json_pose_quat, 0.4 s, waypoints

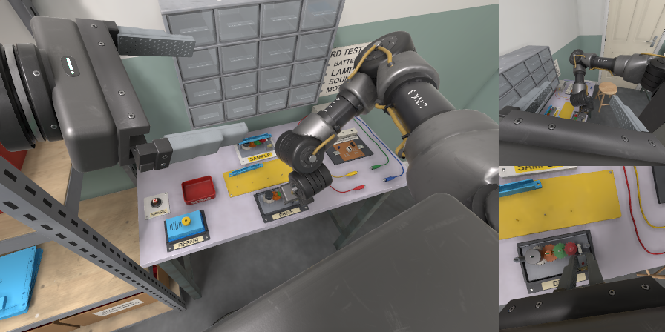R 391 -338 34, 32 -20 -93, -15 -97 16, 19. L 321 -92 525, 11 -95 -30, -96 -3 -27, 110. Camera 117 -35 661, 55 -29 -78, -46 -89 0
{"right": {"position": [0.391, -0.338, 0.034], "rotation": [0.093, 0.980, -0.062, 0.167], "gripper": 0.019}, "left": {"position": [0.321, -0.092, 0.525], "rotation": [0.325, 0.520, -0.616, 0.495], "gripper": 0.110}}

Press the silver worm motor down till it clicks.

{"right": {"position": [0.392, -0.338, 0.037], "gripper": 0.029}}
